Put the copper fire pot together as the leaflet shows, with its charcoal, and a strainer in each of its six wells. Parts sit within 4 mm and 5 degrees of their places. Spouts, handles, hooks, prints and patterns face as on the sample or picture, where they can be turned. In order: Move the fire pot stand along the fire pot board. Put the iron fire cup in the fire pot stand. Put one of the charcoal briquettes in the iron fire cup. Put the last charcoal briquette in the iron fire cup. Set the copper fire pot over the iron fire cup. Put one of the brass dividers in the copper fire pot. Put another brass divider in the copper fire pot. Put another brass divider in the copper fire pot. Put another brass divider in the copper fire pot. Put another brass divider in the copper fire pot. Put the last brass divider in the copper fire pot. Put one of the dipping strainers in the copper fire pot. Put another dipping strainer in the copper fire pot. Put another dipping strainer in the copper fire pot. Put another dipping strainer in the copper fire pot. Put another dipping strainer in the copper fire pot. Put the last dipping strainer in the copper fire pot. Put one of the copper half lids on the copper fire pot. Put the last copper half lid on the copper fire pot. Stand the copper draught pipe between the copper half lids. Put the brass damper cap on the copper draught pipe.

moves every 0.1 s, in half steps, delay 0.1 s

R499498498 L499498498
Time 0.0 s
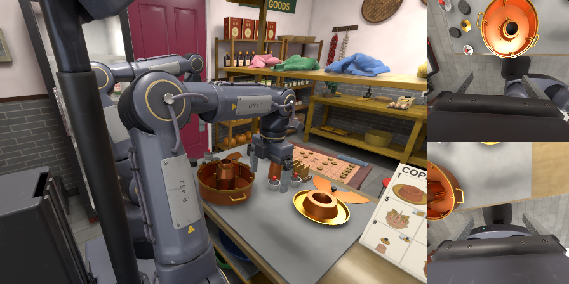C524 R541585376500600500551500414110e479518329 L483566445500600500551500414110e417517403

R499494498 L499492498
R499480498e500482500 L499478498e500482500
R501462496e500464500 L501462496e500464500
R501452496e500454500 L501452496e500454500
R499452498e500454500 L499452496e500456500
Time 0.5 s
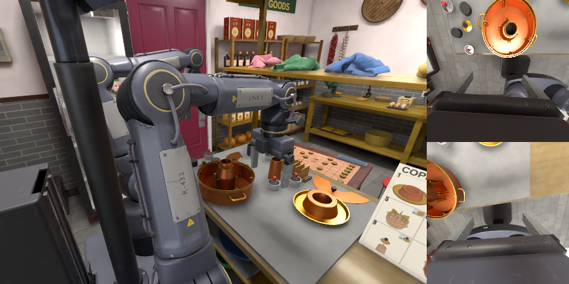C524 R541580376500600500551500414110e479515329 L483561445500600500551500414110e417514403

R499460498e500456500 L499460498e498456499
R499474498e499468502 L499474498e498468499
hold
hold
hold
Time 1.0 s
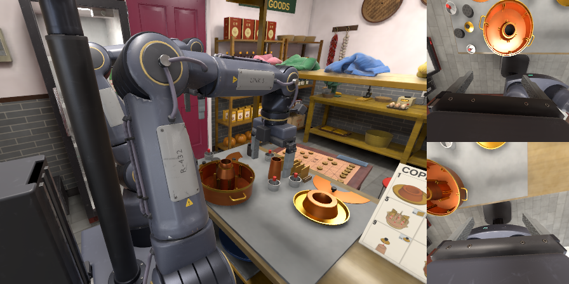C524 R541573376500600500551500414110e478506329 L483555445500600500551500414110e417505403

hold
hold
B500501498
B498502493
B496504485
B495506477
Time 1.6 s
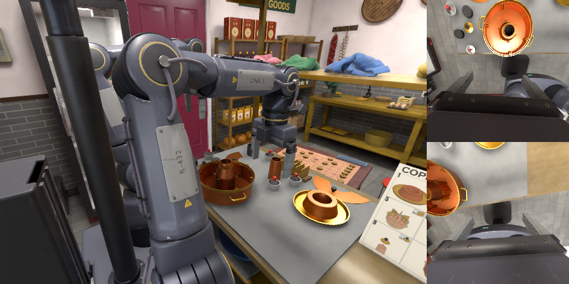C524 R541573375500600500550500413110e478506329 L484555445500600500550500413110e417505404

B494509469
B492511463
B490513456
B488514449
B487516441
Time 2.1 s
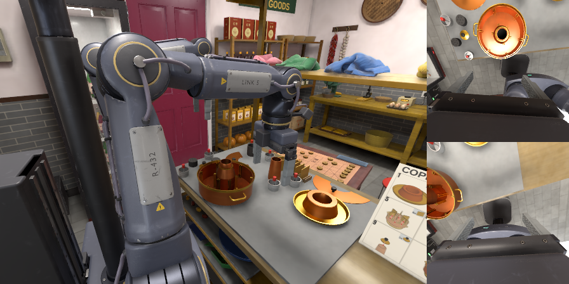C524 R539573367500600500538500408110e472506329 L491554443500600500538500408110e420505410

B487518437
B486520431
B485521428
B484522423
B483524417
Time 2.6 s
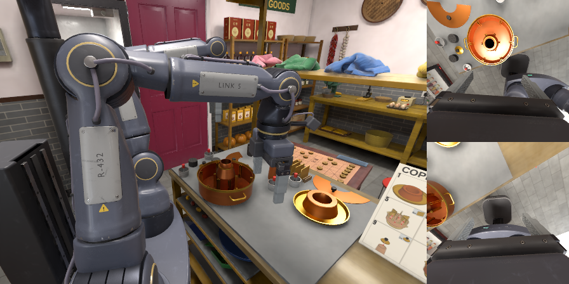C524 R532573351500600500515500401110e459506330 L505554436500600500515500401110e427505421

B482524416
B482525415
B482525413
B481526410
B481526410
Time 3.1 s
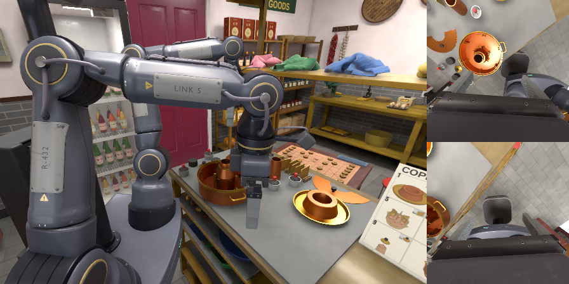C524 R519573334500600500485500401110e443506337 L518554424500600500485500401110e440505433

B481526410
B482526411
B483525416
B483524418
B483522422
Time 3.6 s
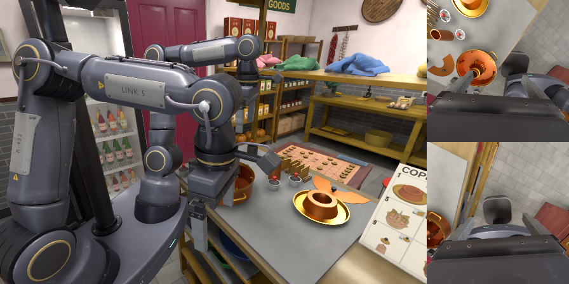C524 R501573322500600500455500411110e429506348 L528554408500600500455500411110e457505441

B484522424
B485520429
B486519432
B487518438
B488516445
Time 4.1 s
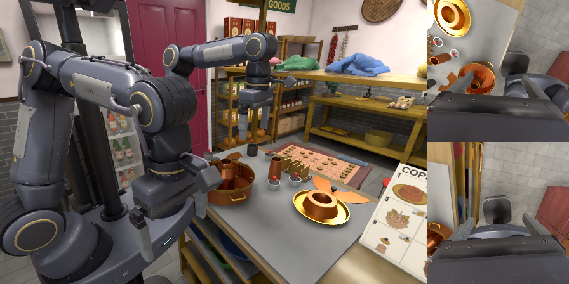C524 R484573317500600500433500425110e421506361 L532554392500600500433500426110e472505443

B489514451
B491511459
B493510465
B494508472
B495506479
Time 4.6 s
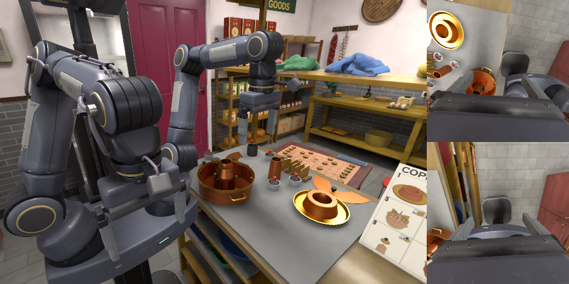C524 R474573316500600500423500436110e418506369 L532554384500600500423500436110e481505442

B497503487
hold
hold
hold
hold
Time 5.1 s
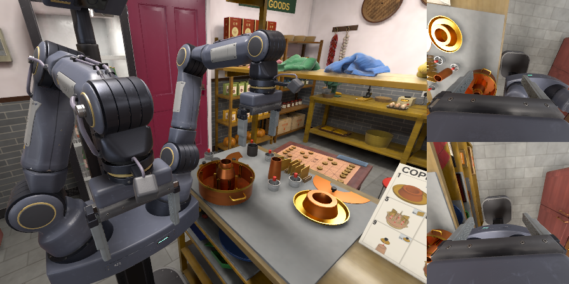C524 R471573315500600500421500439110e417506372 L532554381500600500420500439110e484505441

L499500502
L512504508
L529512516500500500460
L555526527500500500460
L577536537500500500460
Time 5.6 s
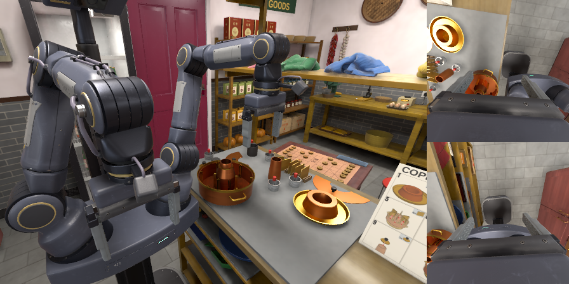C524 R471573316500600500421500439110e417506372 L537556383500600500420500439110e484505441

L590544543
L589546545501500498460
L589548545501500498460
L589552545501500498460
L588554542501500498460
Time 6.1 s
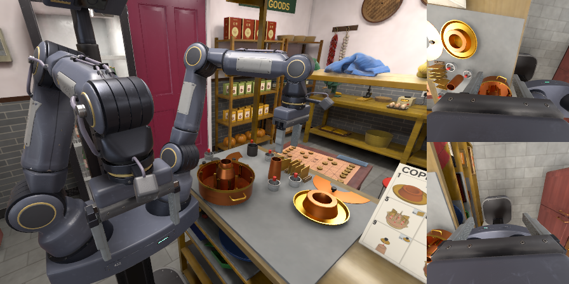C524 R471573316500600500421500439110e417506372 L560568394499600500420499439059e491505434

L588556542501500498472
L583556539
L583560539
L581562538
L577564537
